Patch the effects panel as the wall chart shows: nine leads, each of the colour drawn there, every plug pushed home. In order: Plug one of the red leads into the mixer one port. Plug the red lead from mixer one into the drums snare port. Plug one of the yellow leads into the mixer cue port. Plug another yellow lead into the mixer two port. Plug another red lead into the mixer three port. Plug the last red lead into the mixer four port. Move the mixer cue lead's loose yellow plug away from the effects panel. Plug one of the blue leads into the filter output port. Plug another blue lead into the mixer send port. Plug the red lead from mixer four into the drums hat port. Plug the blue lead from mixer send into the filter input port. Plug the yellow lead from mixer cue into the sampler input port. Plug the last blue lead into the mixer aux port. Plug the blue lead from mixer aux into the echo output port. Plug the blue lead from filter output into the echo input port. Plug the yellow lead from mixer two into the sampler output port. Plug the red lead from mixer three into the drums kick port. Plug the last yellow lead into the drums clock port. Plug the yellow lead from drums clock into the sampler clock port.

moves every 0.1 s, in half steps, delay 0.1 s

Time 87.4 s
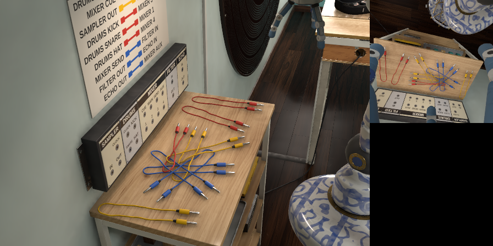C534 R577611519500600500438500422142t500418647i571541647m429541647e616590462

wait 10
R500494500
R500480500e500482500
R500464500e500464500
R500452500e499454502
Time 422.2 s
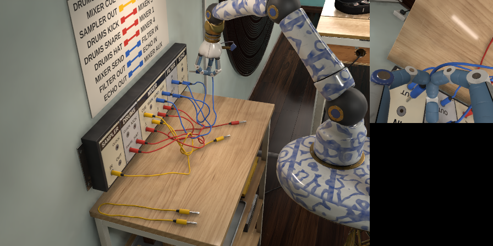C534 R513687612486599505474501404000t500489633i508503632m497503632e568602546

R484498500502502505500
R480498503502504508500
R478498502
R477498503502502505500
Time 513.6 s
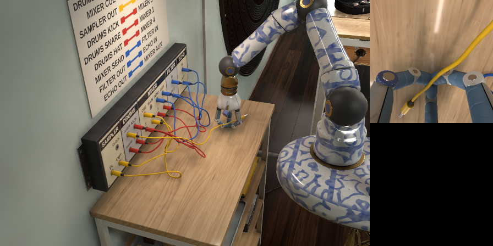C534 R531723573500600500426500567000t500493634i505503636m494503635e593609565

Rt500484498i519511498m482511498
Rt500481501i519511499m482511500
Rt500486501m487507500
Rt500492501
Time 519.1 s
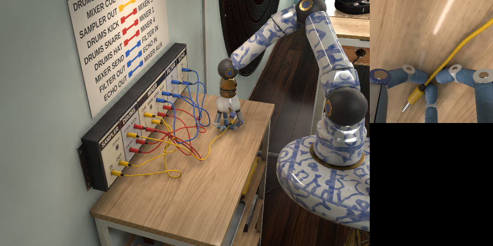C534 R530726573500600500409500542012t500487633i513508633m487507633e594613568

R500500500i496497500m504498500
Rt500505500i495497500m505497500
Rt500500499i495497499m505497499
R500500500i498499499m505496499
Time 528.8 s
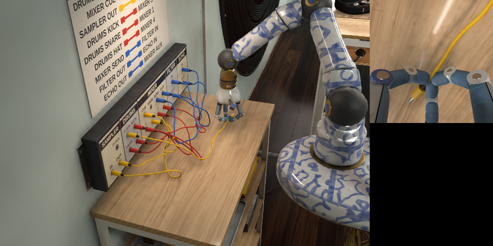C534 R530717573500600500409500542001t500488633i507504632m496504633e597609565

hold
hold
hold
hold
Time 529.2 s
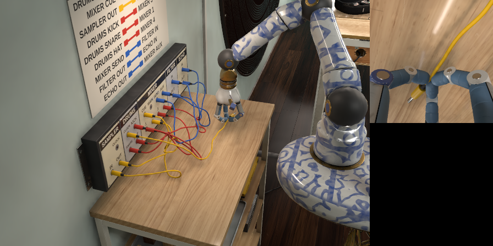C534 R530717573500600500409500542002t500488633i507504632m496504633e597609565

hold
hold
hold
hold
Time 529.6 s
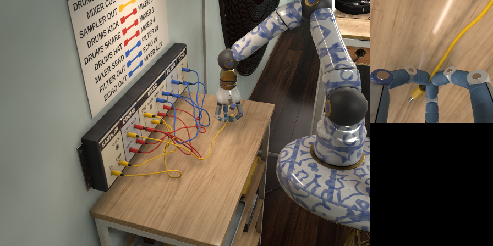C534 R530717573500600500409500542002t500488633i507504632m496504633e597609565

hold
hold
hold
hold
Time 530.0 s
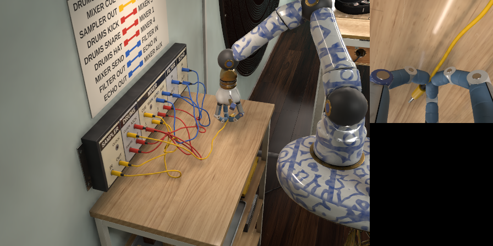C534 R530717573500600500409500542002t500488633i507504632m496504633e597609565

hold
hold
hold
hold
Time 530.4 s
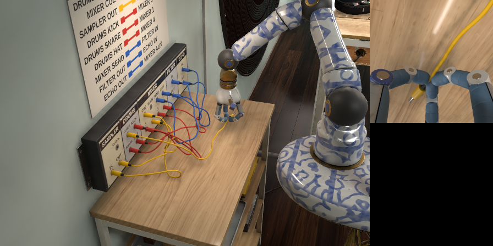C534 R530717573500600500409500542001t500488633i507504632m496504633e597609565

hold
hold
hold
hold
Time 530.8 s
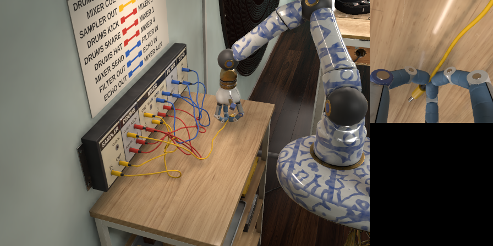C534 R530717573500600500409500542001t500488633i507504632m496504633e597609565

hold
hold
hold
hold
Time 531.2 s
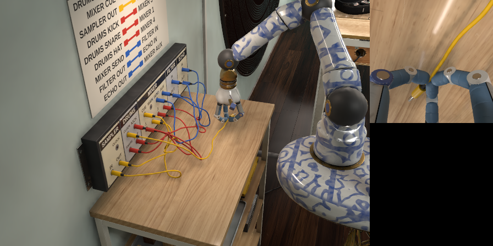C534 R530717573500600500409500542001t500488633i507504632m496504633e597609565

Re495492493
Re482478478
Re472468468
Re470466464
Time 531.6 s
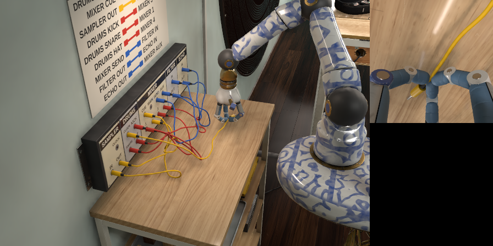C534 R530717573500600500409500542001t500488633i507504632m496504633e595607563

R501494498e479474472
R502486497e497484485
R505474491e517488491
R509462484e526482487
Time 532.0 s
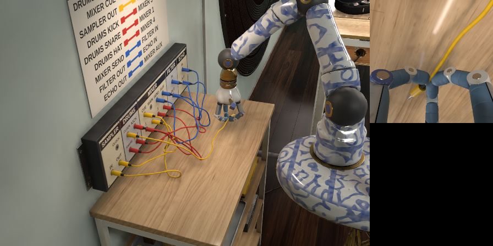C534 R530716572500600500409500542001t500488633i507504632m496504633e591601558

R512448475500496500500
R513438468500494500500t500505497i495497497m506495496
R516434463501492498500t500506497i494497496m507495495
R517432459501488498500t500507496i494496495m507494494
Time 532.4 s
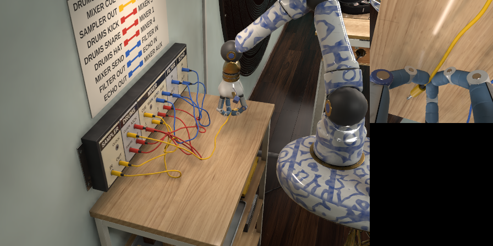C534 R532705568500600500408500540001t500488633i507504632m496504633e597596553

R516432452501484498500i493496495m508494493
R516434444501482498500t500508495i492495494m509493492
R516440440501478498500
R514444434501476498500
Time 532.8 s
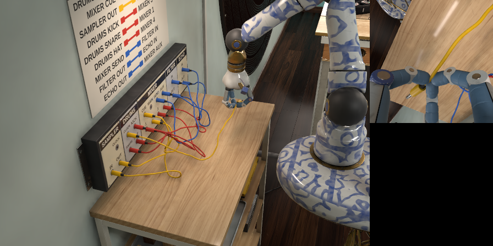C534 R536691558500600502405499530000t500489633i507504632m496504633e603587540

R512450431501472498500i491495493
R509454427502468497500e516472427
R503458426502466497500m509493492e517480438
R498462423501464498500e522492469
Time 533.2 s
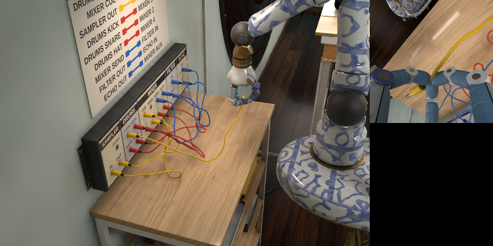C534 R538680544500600504401500511000t500489633i507504632m496504633e608580525

R493464423501464498500e524500498
R487464421503464499500
R477466418503462499500
R469468420502462501500
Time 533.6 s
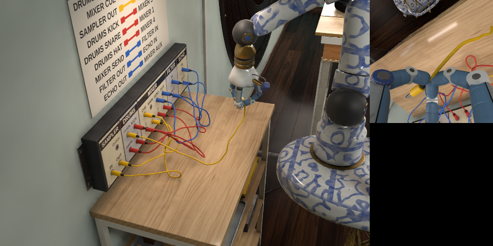C534 R537673528499600507401501485000t500489633i507504632m496504633e612579521

R461470423502464501500
R453472425502464501500e464492470
R446474425502462501500
R440476431503464502500
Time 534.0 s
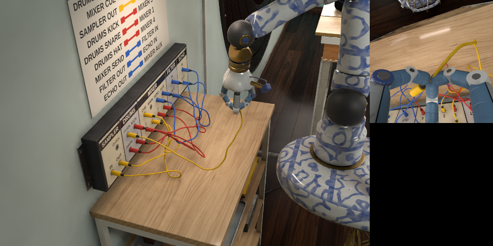C534 R529667512497600509408501460000t500490633i507504632m496503633e607578517

R437480437502464504500
R433484439502464504500
R431486447502464504500
R428490452502464504500
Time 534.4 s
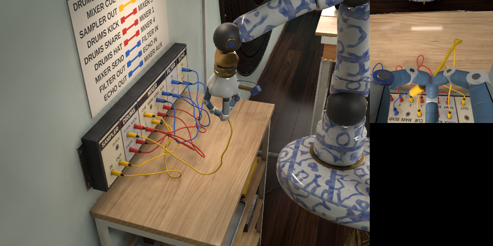C534 R517662498493599510422501437000t500490633i507504632m496503633e598576498

R426496460502464504500
R425500466502464505500
R426506472500466504500
R429512480500470504500
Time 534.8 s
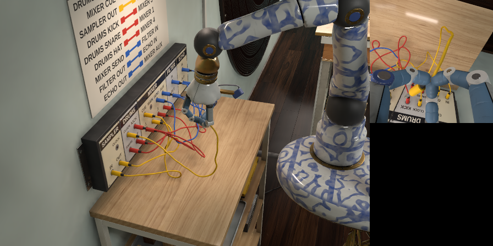C534 R502661488489599510441502419000t500490632i507504632m496503633e588581478

R430518486500474504500
R432520491502476505500e444530473
R436526496501480503500
R438532499501482503500
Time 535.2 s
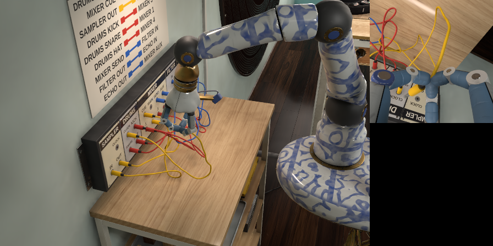C534 R487664483485599508459502409000t500490632i507504632m496503633e576587471

R441540506500486504500
R447544509500490504500
R451548509498494503500
R456550512499496502500
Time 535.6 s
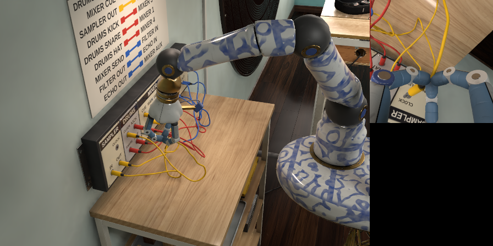C534 R475672483483598507469502405000t500490632i507504632m496503633e564594469

R464548514
R471544511
R479534509
R485524505i493496495m508495494
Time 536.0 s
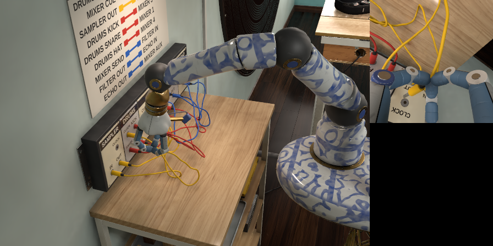C534 R467683485483598507471502404000t500490632i507504632m496503633e555601469

R493512505t500504498i496497497m506496496
R496506502t500503498i496498498m505497497
hold
hold
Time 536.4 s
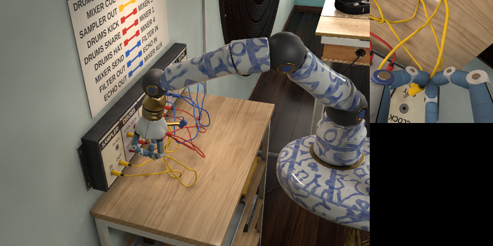C534 R465686486483598507471501404000t500490633i507504632m496503633e553603469

hold
R497500501502498504500
R493500501503494506500
R486502501506490510500e504502489
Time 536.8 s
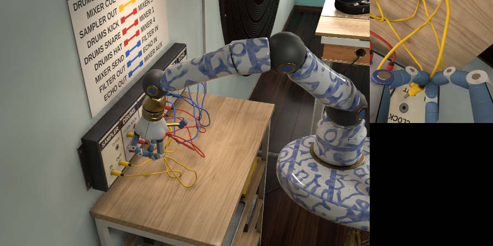C534 R464686486481598507472502404000t500489633i507504633m496503633e553603469

R478502502509488512500
R476502502507488511500
R476502502505492507500
R478500506502496504500
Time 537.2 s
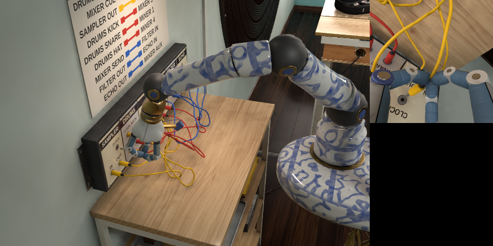C534 R460687486473596510479504402000t500489633i507504633m496503633e553603467

R480500507
R481500510
R481500510
R479500509
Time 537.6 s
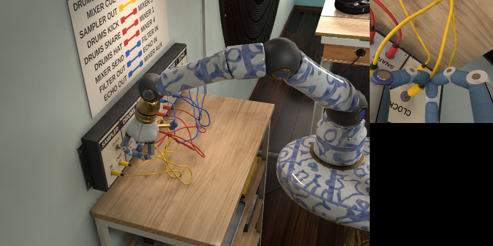C534 R455687487473596510480505402000t500489633i507504633m496503633e550606468

R476500509t500504497m506496495
R472500512t500505497i494496496
R473500510t500506496i493496495m507495494
R470500513i492496495m507494494
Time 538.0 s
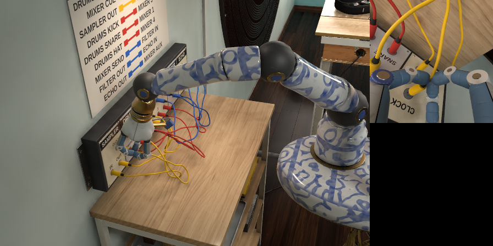C534 R452687488473596511480505402000t500489633i508504632m497504633e547608470

R467502513t500507496i491495494m508493493
R471502511t500508495i490495493m509493492
R476500509
R475502507t500508496
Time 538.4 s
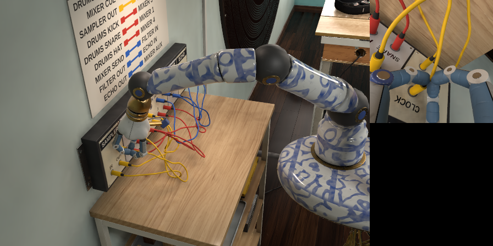C534 R449687490473596511480505402000t500489632i509503632m498504632e545611471

R478502506m507492493
hold
hold
R489504503m506493493
R496504500t500503497i493499496m500497495
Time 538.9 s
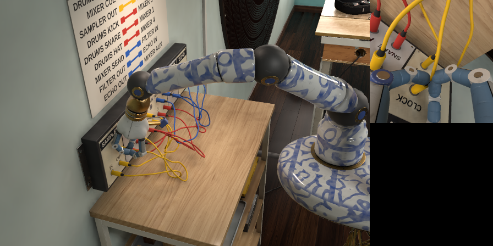C534 R449686490472596511480505402003t500489632i511504632m500506632e544611472

R498504499t500491500i505506500m486502500
R499502497t500482501i514511501m478507500
R504494498t500482502i516512501m477510501
R509486496m483508501
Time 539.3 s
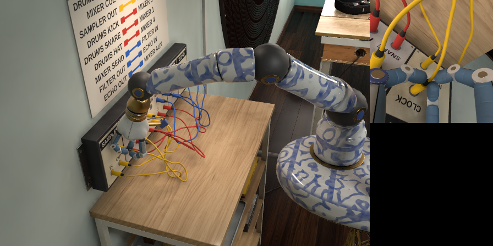C534 R448687490472595511480505402018t500480632i515508632m489508631e545610472

R511478497t500496500i505503500m487505501
R515476495499502497500m494502500
R528464488498502495500m499500500
R543452481498502492500m502499500e531472490
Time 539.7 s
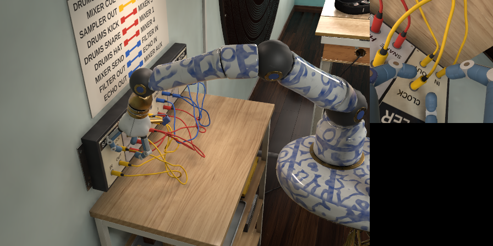C534 R451683489473596511480505402047t500469633i526515632m472516632e547608471

R559446476496502491500e541464489
R568446474495504488500e548460493
R571448472495504488500e549458495
R571450472495504488500e549460498
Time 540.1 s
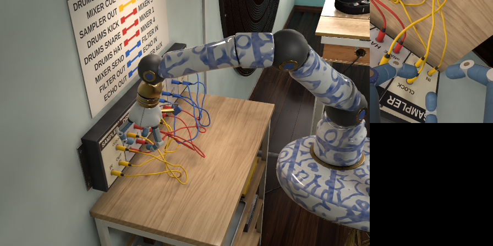C534 R462673485478597509478504402045t500469633i526515632m473515632e556600470

R574452471495504485500e549464503
R574450471495504485500e550466505
R572448470496502486500e549468507
R572446470495502488500e549470512
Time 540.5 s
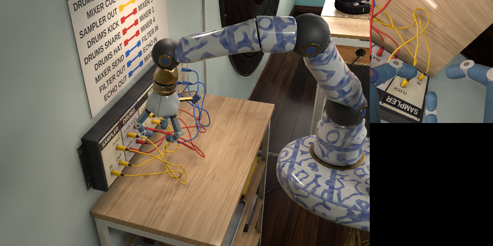C534 R478663479486599505476502403045t500469633i526515632m474515632e567592470

R571446472494504487500e545472514
R568446474495504485500
R557450477495504488500
R546458480497502489500
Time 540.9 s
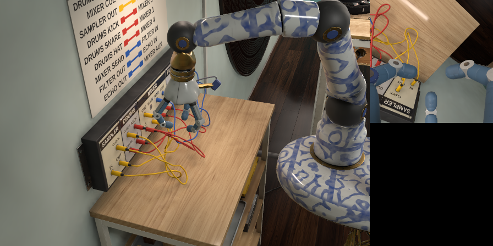C534 R492651473494600502474500403045t500469633i526515632m474515632e577585473

R533470487496502491500
R521482491
R509492496
R503496499
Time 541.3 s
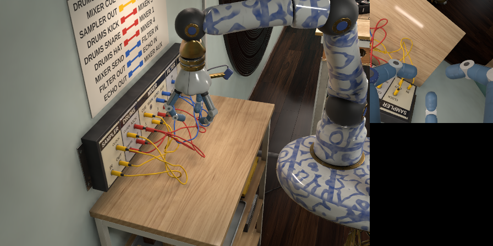C534 R500645470499600500472500404045t500469633i526515632m474515632e582583476

hold
hold
hold
hold
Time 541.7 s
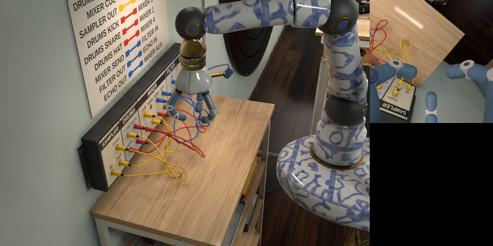C534 R500644470500600500472500404045t500469633i526515632m474515632e582583476

hold
hold
hold
hold
